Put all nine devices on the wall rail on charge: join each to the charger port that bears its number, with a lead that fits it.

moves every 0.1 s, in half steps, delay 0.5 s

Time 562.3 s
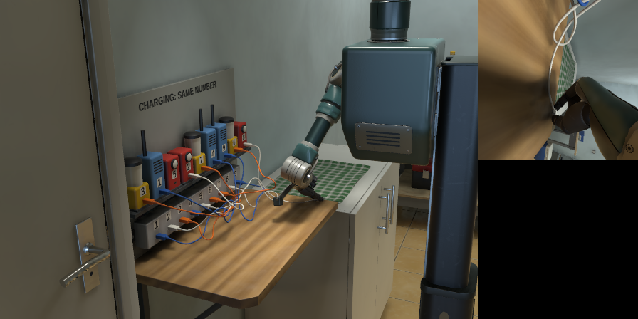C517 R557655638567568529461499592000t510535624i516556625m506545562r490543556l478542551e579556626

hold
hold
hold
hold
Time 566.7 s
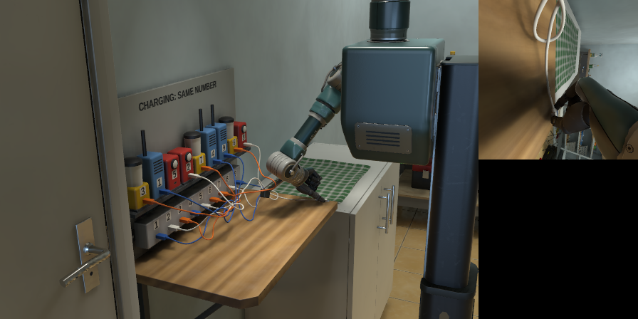C517 R559655637572569501498500600004t511532625i516557626m507544567r490541560l479541554e577557626

Rt503501499i499506499m500500502
Ri500501500m500500502r500500502l500499503
Rt501501500i500498500m500500502
Rm500500502r500500502
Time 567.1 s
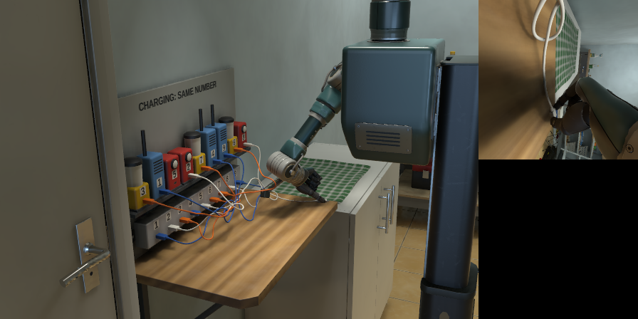C517 R559655637572569501498500600007t511530625i516559626m507545567r490541559l479541554e577557626

Rm500500502r500500502l501500501
Rm500500502r500500502
Rl500500501
R501500496500504500500m499500502r500499501
R501500496503510500500r500499501
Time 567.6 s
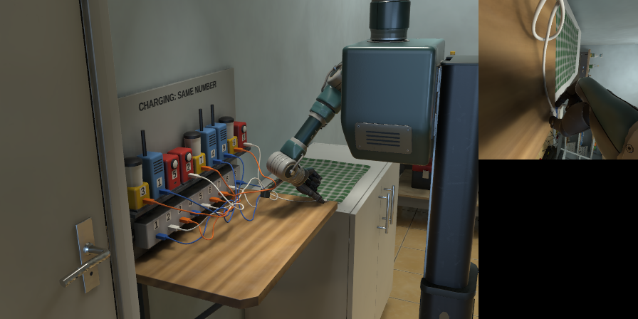C517 R559655637572569501498500600010t514530624i515565625m507544570r490541563l478539558e577557626

R501500496503510500500m500499501
R501500496500506500500
hold
Rt501505499i501496499m500500499r500500499l501500499
Rt501509498i501491498m500500497r500500497l501500497
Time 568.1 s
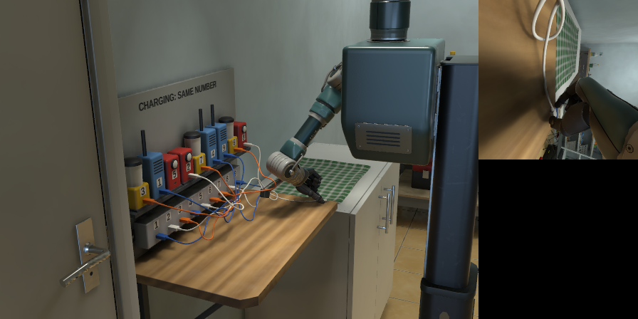C517 R559655637572569500500500600009t514530624i515564625m506544573r490541565l478539560e577558626

Rt502514496i502486496
Rt502516495i503484495m500500497r500500497l501500497
Rt501512496i502487496m500500497r500500497l501500497
Rt501514495i502486494m500500497
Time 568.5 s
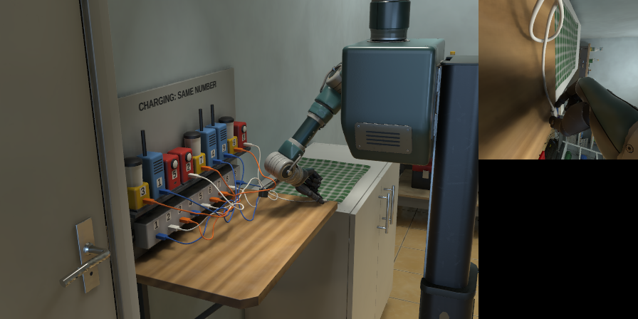C517 R559655637572569498504500600009t514530624i515564625m507543574r490540566l478539560e576558625

Rt502514495i503485494m500500497r500500497l500500498
Rt502516495i503483494m500500497r500501497l500500498
Rt501508498i501491498m500500497l500500498
R500504497t501507498i501492498m500500497r500501498l500501498
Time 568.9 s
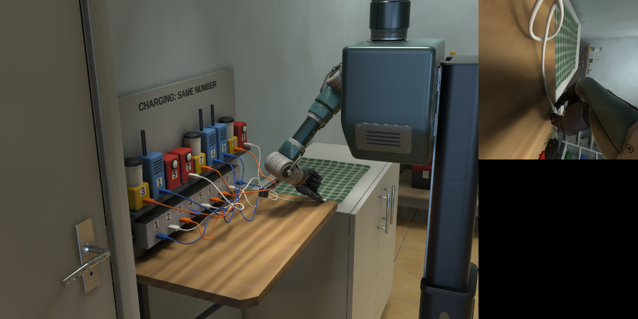C517 R559655637572569498504500600000t515536623i516559624m507543570r490540562l479539556e576558625

Rm500500497r499501498
R501506498t501507498i501494498m500501498
R501508498t501506498i501495498r499501499l500501499
Rt501505499i501496499r500502499
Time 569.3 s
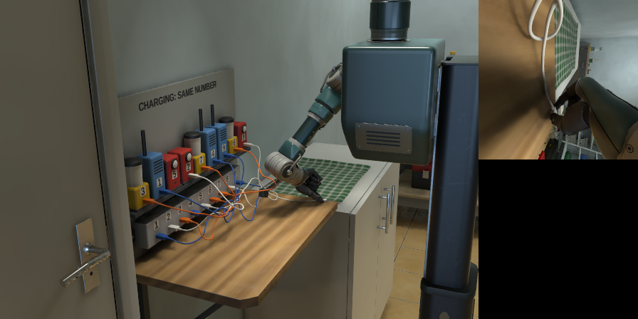C517 R559655636572569498504500600000t515536624i516559625m507544566r491541558l479539553e576558625

Rl500501500
Rt501504499i500496499r500501501
Ri500497499m500500501r500500501l500500501
Rr500499501
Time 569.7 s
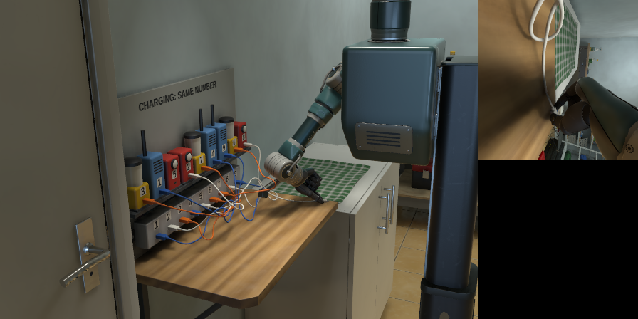C517 R559655637572569498504499600001t515535624i516559625m507544563r490541557l479540552e576558625

R502504497t502510497i501493498
R502500497t503514495i502488496
R501486498m500500499r500501499
R502466497i502487496l500501499
R502442491501502506500t501509497i502490497
R501428486502506514500t500504499i501494498
R500426484503520522500t500505499l501500500
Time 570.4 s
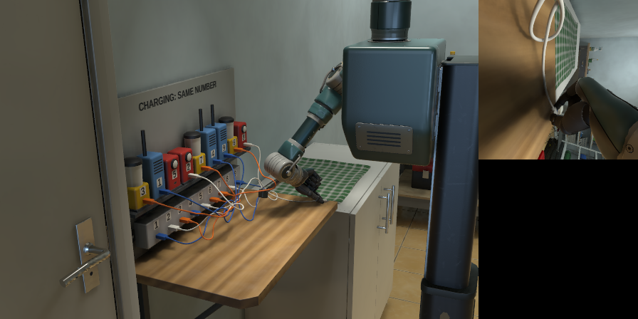C517 R559656636572569498504499600002t515535624i516559625m507545564r490542557l478541552e576559625

R496432482505536529500t500507498i501492497
R492440478506548528500t501510497i501491497
R487446474507554523500t501512496i501490497
R481454472510556520500t502513495i502488496e507484501
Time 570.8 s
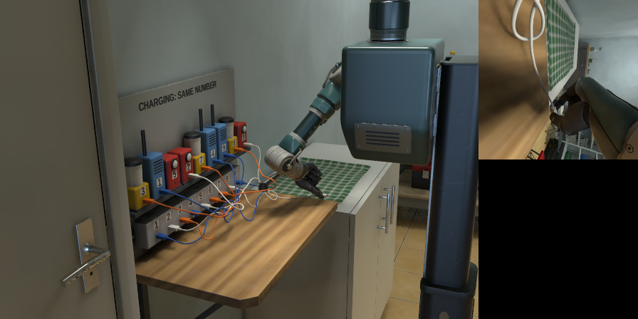C517 R559649636571570497504499600001t516536623i516559625m507545563r490543556l478542551e580555627

R478460470509556517500t501514495i502487495
R478466470507556513500
R479470471508558509500t501513496
R479472471508558506500t502513496
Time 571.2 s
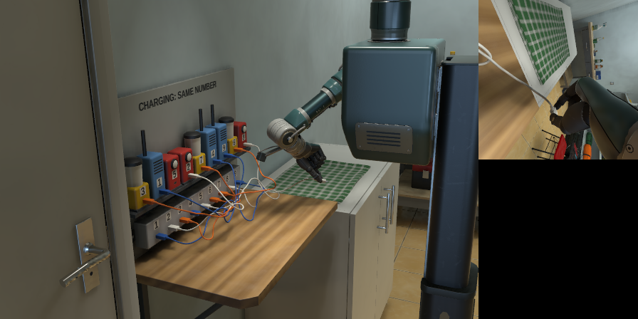C517 R557633631551584483533499594002t515535624i516559625m507545563r490543556l478542551e593547628

R478474470505560504500
R475478467503560502500
R475480467502560501500
R475480467500560500500
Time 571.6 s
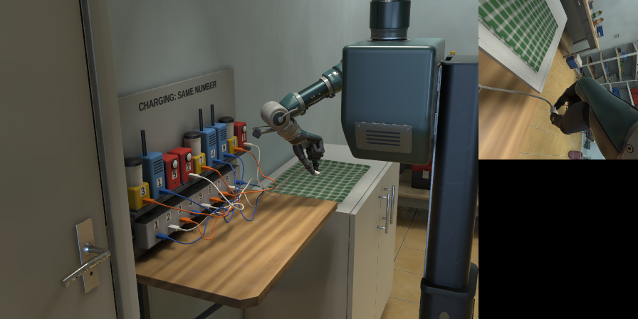C517 R552626626532591473565499576000t515536623i516559625m507545563r490543556l478542551e593545628

R474482469497558500500e494496501
R474484469494558501500e497494500
R474486469494560501500
R473488466490560503500
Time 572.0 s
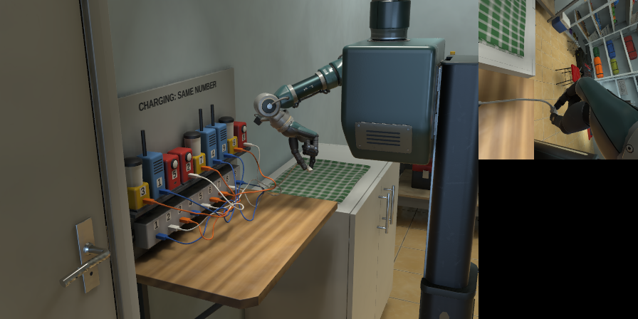C517 R546621620515593467592499540001t515536624i516559625m507545563r490543556l478542551e591545628

R473490466489558504500
R473490466487558507500
R470490464484558510500
R470490461483556512500
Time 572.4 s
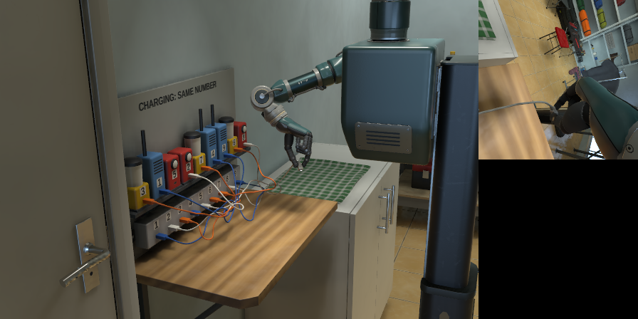C517 R539617612497592462600500491001t515536624i516559625m507545563r490543556l478542551e590544628

R468490460482554516500
R467494458482550519500
R467496461484544520500
R470498467487534520500
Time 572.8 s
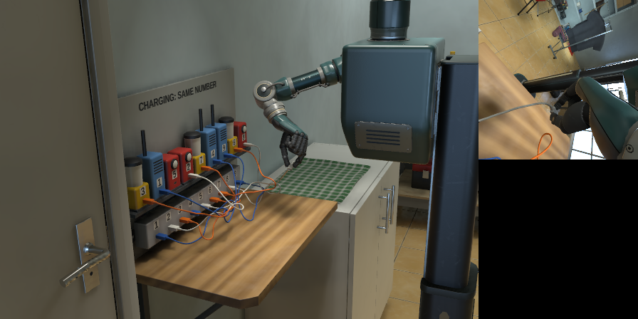C517 R532615606479589460589500454001t515536624i516559625m507545563r490543556l478542551e594545628

R478500473491524518500
R488500483496512512500
Ri502488496
Rt501508497i501493498m500501499
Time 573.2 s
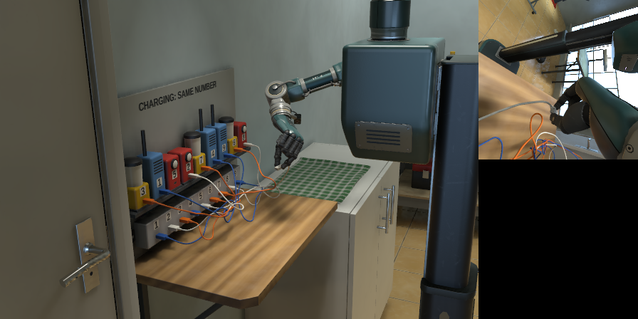C517 R524613598455581463563500422001t515536624i516559625m507545563r490543556l478542551e603545627

Rt501505498i501496499
R501500496500500500500t501505499m500500501
hold
Rr500500501
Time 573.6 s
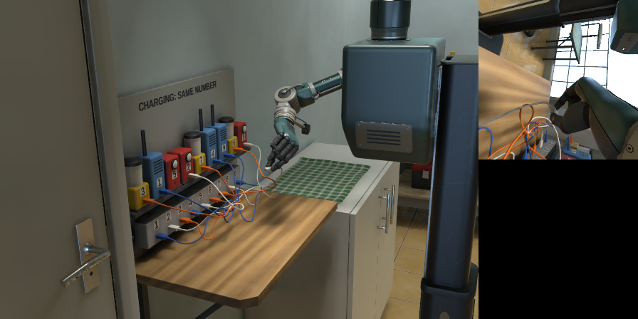C517 R519613593439573467547500412001t515536624i516559624m507545563r490543556l478542551e607545626

hold
hold
hold
hold
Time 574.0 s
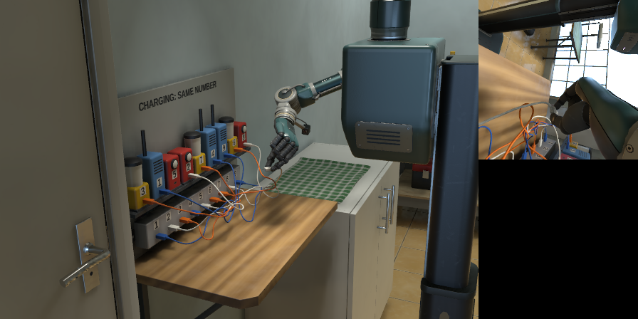C517 R518613593439572467547500412002t515535624i516559625m507545563r490543556l478542551e607545626

hold
hold
hold
hold
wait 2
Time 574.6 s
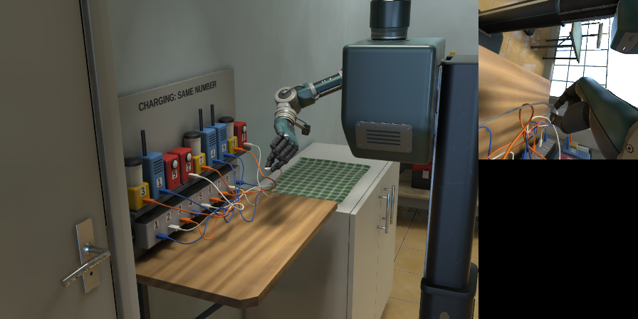C517 R518613593439572467547500412002t515535624i516559625m507545564r490543557l478542551e607545626

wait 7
Rt502506498i500495499l500499501
hold
hold
hold
hold
hold
hold
Ri501493498
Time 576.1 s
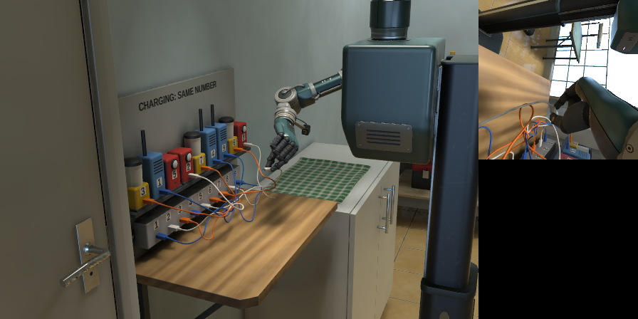C517 R518613593439572467547500412002t516536624i516560625m507545564r490543557l478541552e607545626

hold
hold
hold
hold
hold
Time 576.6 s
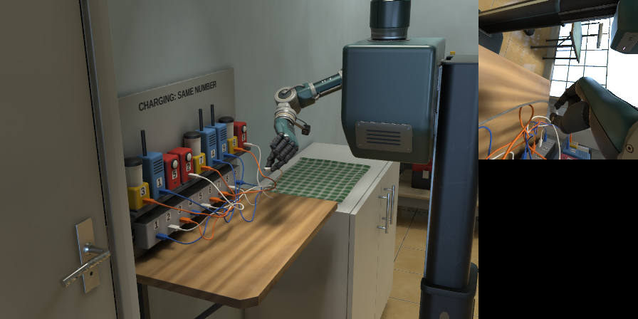C517 R518613593439572467547500412002t516536624i516560625m507545564r490543557l478541552e607545626

hold
hold
Rt500506498
hold
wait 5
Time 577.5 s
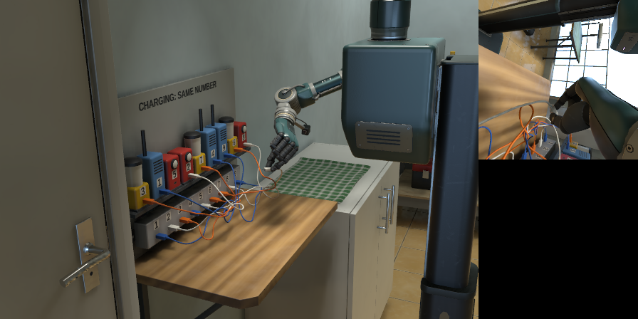C517 R518613593439572467547500412002t516535624i516559625m507545564r490543557l478541552e607545626

hold
hold
hold
hold
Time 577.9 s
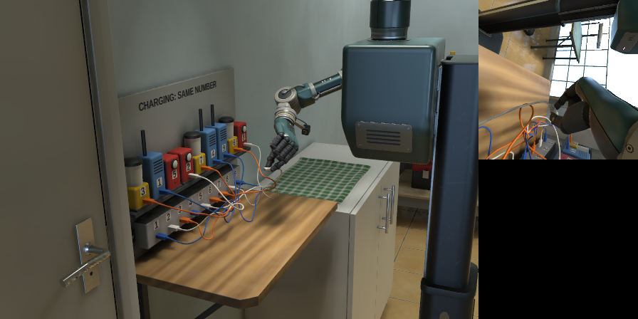C517 R518613593439572467547500412002t515535624i516559625m507545564r490543557l478541552e607545626

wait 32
Rt500506499i501493498
hold
hold
hold
hold
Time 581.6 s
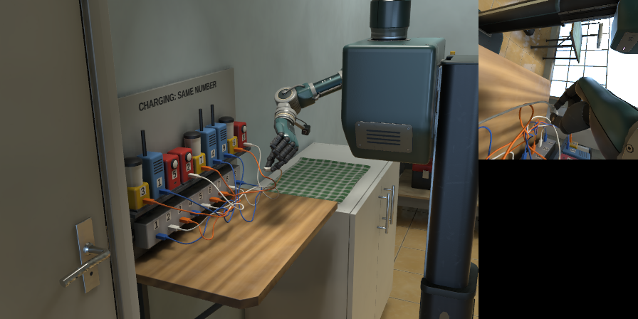C517 R518613593439572467547500412002t515535624i516559625m507545564r490543557l478541552e607545626

hold
hold
hold
hold
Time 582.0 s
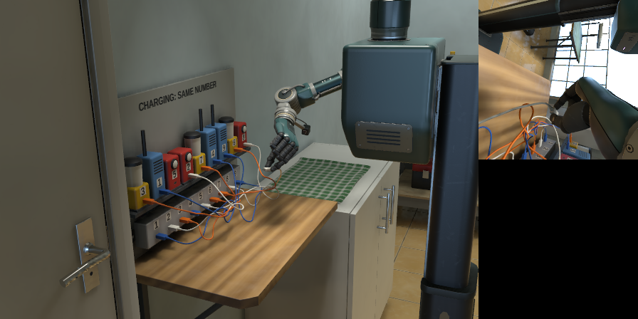C517 R518613593439572467547500412002t514535624i516559625m507545564r490543557l478541552e607545626

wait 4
R482496478500504500500
R463496460501508498500
R455496454501508498500
R458496457501508498500
R461496456501508498500e465502506
R462496458501508498500t502507498e465498506
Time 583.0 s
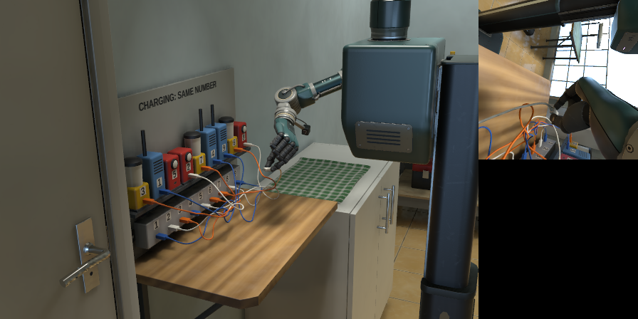C517 R518613593439572468547500412002t514535624i516559625m507545564r490543557l478541552e607545626

R464496459500508500500i501494498
R464496459500508500500
R465498460501508498500
R467498461501508498500
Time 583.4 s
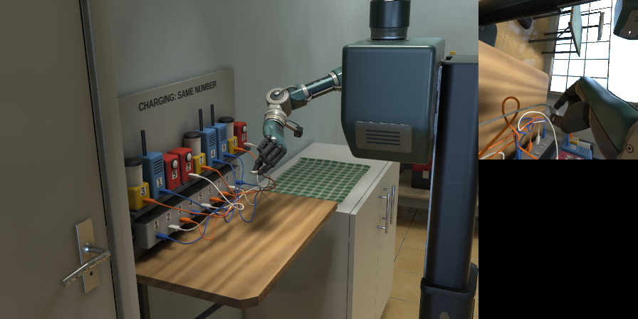C517 R508612584438573472541500409002t514535624i516559625m507545564r490543557l478541552e601547627

R468496462501508498500
R473496466501508498500
R483498479
R495498491
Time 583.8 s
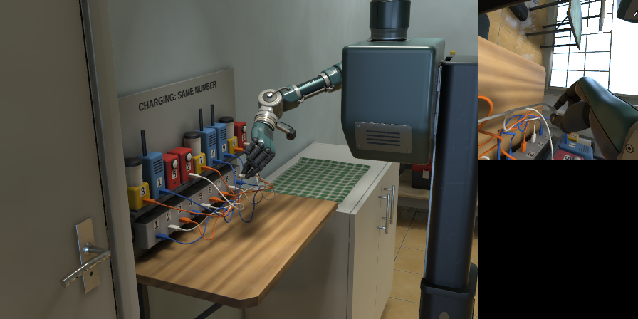C517 R500612576437574476536500407002t515535624i516559625m507545564r490543557l478541552e593547628

hold
hold
R485500480500496503500
R467502464498494503500
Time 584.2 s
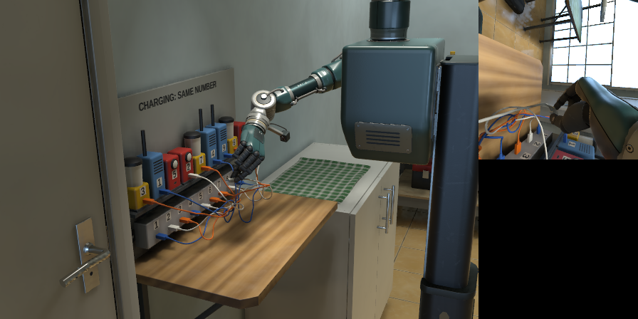C517 R493612569437575480530500405002t515535624i516559625m507545564r490543557l478541552e585548628

R454502459488508503500
R448500462476524501500
R457500471472538501500t501508498i501493498
R464500482473548499500t501509497i501492497r500500499l500501499
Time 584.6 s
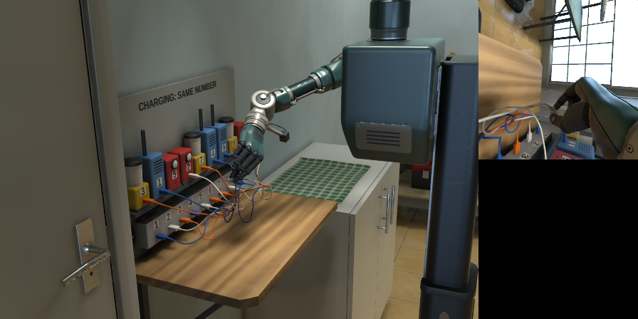C517 R493611568437575480530500405002t515535624i516559625m507545564r490543557l478541552e585548628

R466500488478552495500t502511497i502490497
R463500489485552490500t502512496i502489496m500500499
R463500489494546488500t502514495i502488496
R465500493504536488500t503515495i502486495
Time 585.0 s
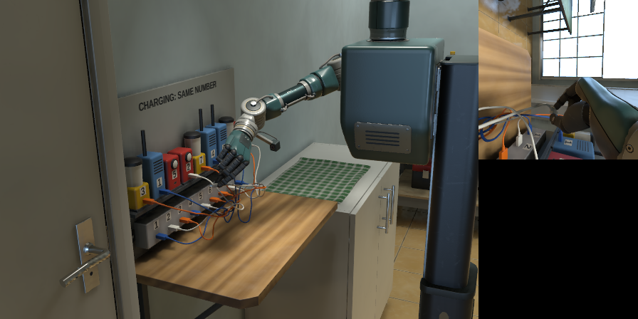C517 R482612560434571477521489403002t515535624i516559625m507545564r490543557l478541552e576552627

R467498500507532488500r499500499e409384474
R467498507514534486500e403380455
R465500518522534482500
R471498528521526486500
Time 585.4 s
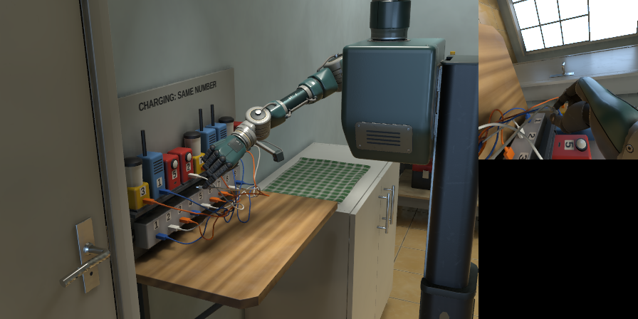C517 R473613559432573495480475405001t515536624i516558625m507545563r490543557l478542551e569547626

R479498527512518494500e473464473
R492498519i501487495e500500500
R498498509503502500500t502509497i500492497e503506505
Rt502506498i500495498e497500498
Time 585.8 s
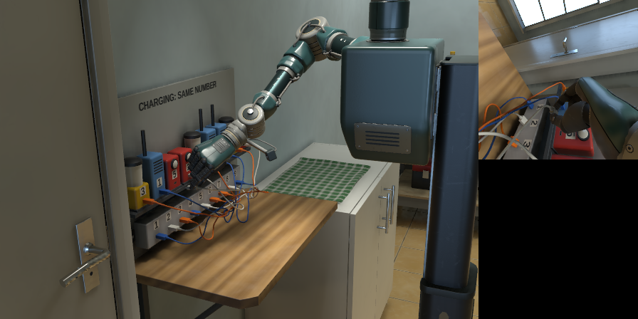C517 R465613561442579518456487411001t515536624i517558625m507545563r489543556l478542551e548521616

Rm500500501
Rr500500501l501500501
hold
hold
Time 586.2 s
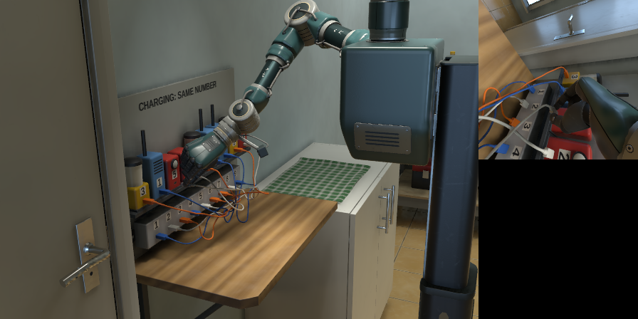C517 R463612567446580527448494415001t515536624i516558625m507545563r489543556l478542551e545517613

R494500498506500499500
R488500499508500499500e483492486
R488498496507500498500e491500495
R494498498e499506502
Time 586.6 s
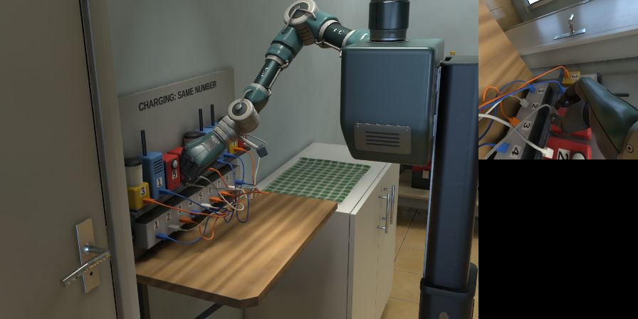C517 R462612566446580527448494415002t515535624i516559625m507545564r490543557l478542551e544516613

R497498500e503508505
R497498500e500502500
R496500499e497500498
R496500499500498500500e498500499
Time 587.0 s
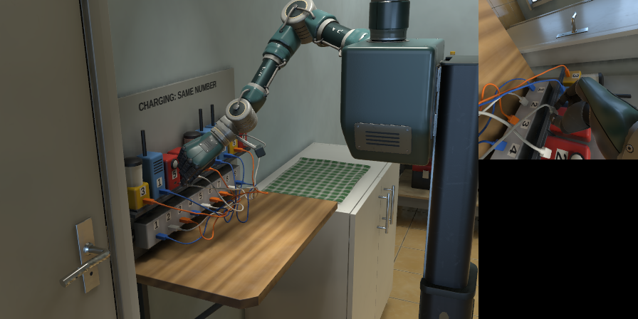C517 R461613566446579530448497414002t515535624i516559625m507545564r490543557l478542552e542515611

R496498499e502506504
R496498499e500504503
R497500500502500501500
Rt500509497i501493498
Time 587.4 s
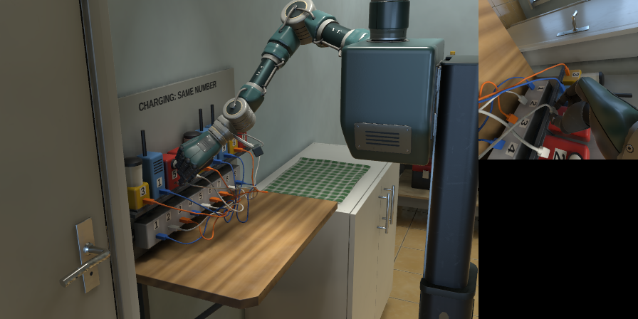C517 R459613567447579531448498414002t515535624i516559625m507545564r490543557l478542552e541515610

Rt500510497i501492498r500500499
Rt500512496i502490497m499500499l500500499
R498498499500500500500t500513496i502488496
Rt501514495i502487495
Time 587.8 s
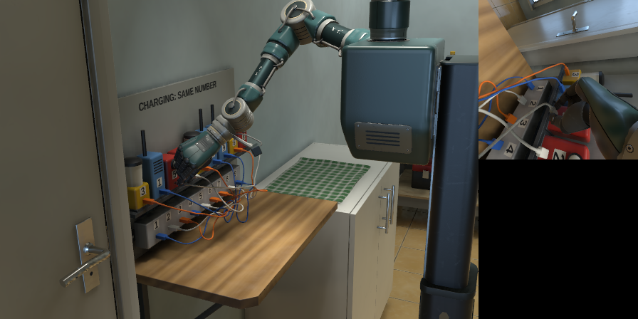C517 R459613567447579530449498414002t516535624i516559625m507545564r490543557l478542552e541515611

Rt501515495i502486495
hold
hold
hold
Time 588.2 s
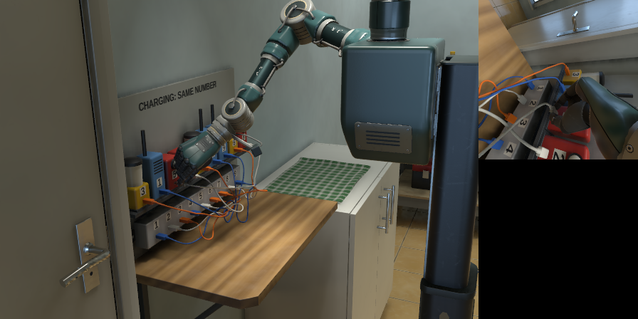C517 R459613567446579530449498414001t516536624i516559625m506545563r490543556l478542551e541515610

hold
hold
R500500500503498502500
R500502503505496504500t502522491i504480491
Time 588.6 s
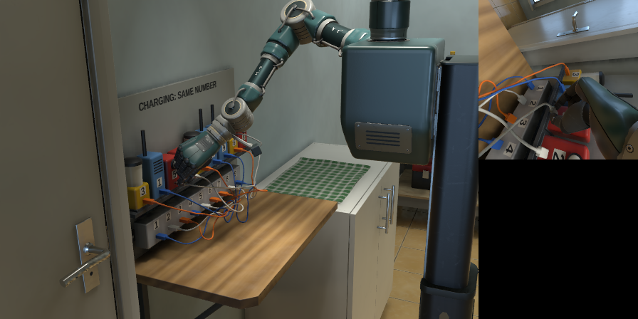C517 R459612567446579530449498414001t516536624i516558625m506545563r490543556l478542551e541515610

Rt502526489i504476489
Rt502526488i501475488
Rt506521491i496478490
R497498498502500501500t510523491i500476489
Rt512525489i502475488
R496498502t512529486i503472485
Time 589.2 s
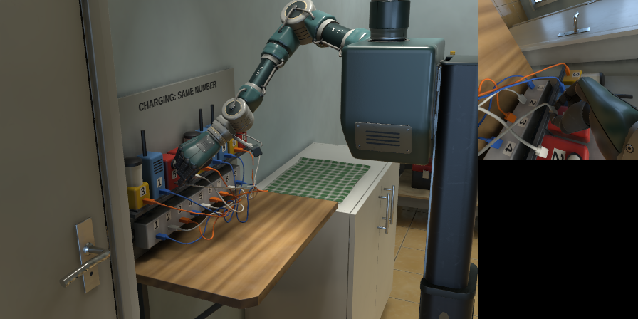C517 R459613568445578530451499413000t516536624i519558625m506545563r490543556l478542551e542516611

R493498505t510531485i504471485
R492498507
R491498508
R490500510
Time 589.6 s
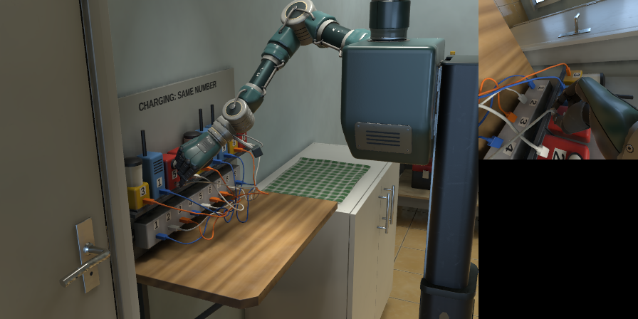C517 R459613568445578530451499413000t510537623i519558625m506545563r490543556l478542551e542516611

R487500510
R485502509t501527486i505475486
R494500501
R494500501
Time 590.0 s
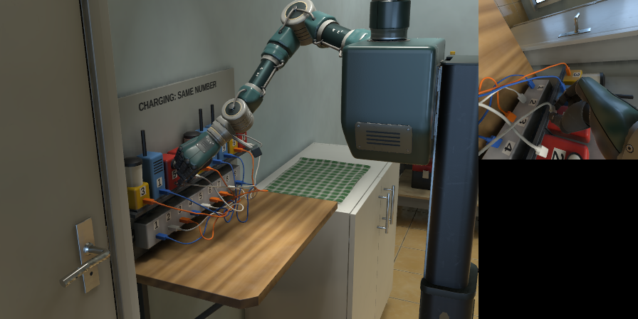C517 R459613568445578530452499412000t518536624i517558625m506545563r490543556l478542551e542516611

Rt500525487i505476487
hold
R496500502
Rt500523488i505477487m500501499r500501499
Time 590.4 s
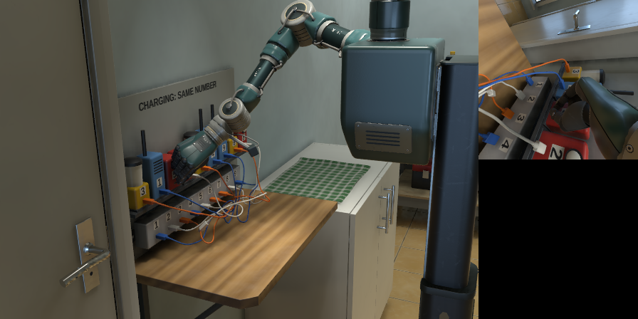C517 R456613570444577530451499413000t520543622i517551623m506545563r490543556l478542551e542517611

Rt499515493i503484492m501501498r500501498l500501498
Rt498506497i502492497m501501497
Rt497497500i500501501r500501498
Rt497495500i499504501m500500501r500500501l500500501
Rm499499504r500499503l501499503
Ri499502501m499498506r500498504l501498504
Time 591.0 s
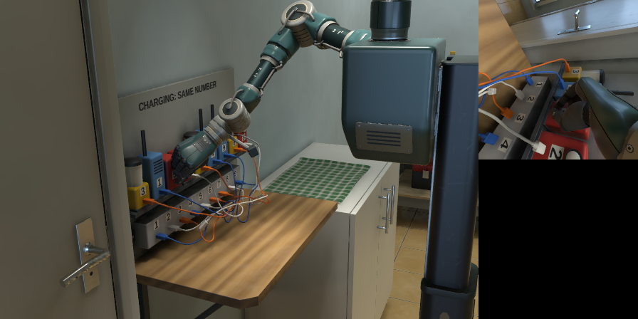C517 R456613570444577531452499412000t519544622i517552623m506545562r490543556l478542551e542517611

Rt500511497i501490496m500499505r500499504l501498504
Rt502523491i504478489
R494500501t503527487i505475485m500500499r500501500l501501500
Rt503522489i505480488m500500497r500501498l501501498
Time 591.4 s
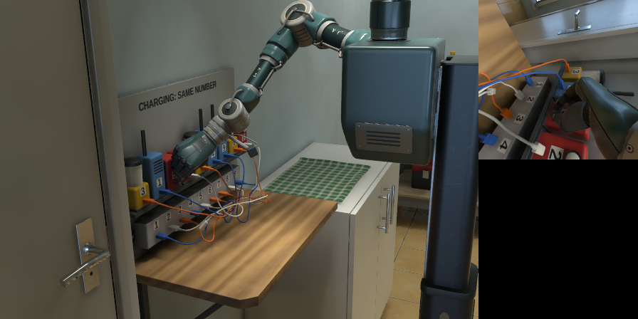C517 R456613569444577531452500412000t517540622i517554624m507546560r490544554l477543549e541517611

Rt502513494i503487494
Rt501504498i501496499m500500497r500501498l500501498
Rt500495501i500504502m500501497r500501498l500501498
Rt499493501i498505502m500501499r500501499l500501500
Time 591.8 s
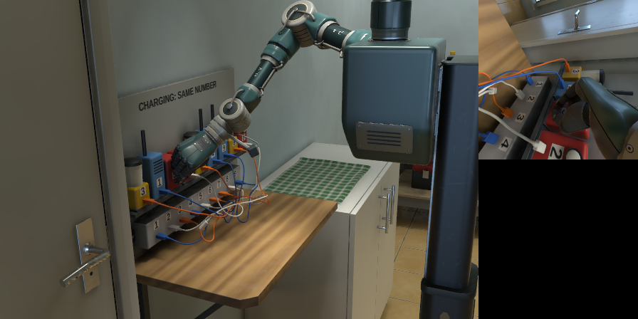C517 R457613570444577531452499412000t516543621i517552623m507544566r490542558l478540553e542517612

Rm500500502r500500502l500499502
Rt501505499i501495498m500499505r500499504l500499504
Rt502519493i503482491
Rt504528487i505474484m500500501r500500501l501500501
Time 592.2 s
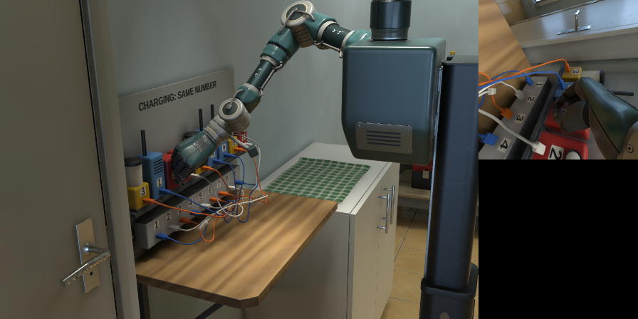C517 R456613570443577531452499412000t516544621i519554624m507544563r490542556l479541551e542517611

Rt503519490i503482489m500500497r500501498l500501498
Rt502509495i501491495
Rt502500499i502499500m500500497r500501498l500501498
Rt501491502i500507503m500501497r500501498l500501498
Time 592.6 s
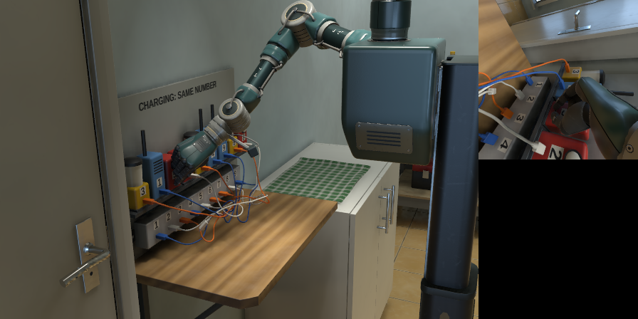C517 R456613570444577531452500412000t515539622i517557625m507544564r490542557l478541551e542517611

Rm500501500r500501500l501500500
Rt500494502m500500503r500500502l501499502
Rt501510496i502488495m500499505r500499504l501498504
Rt503524490i505474487
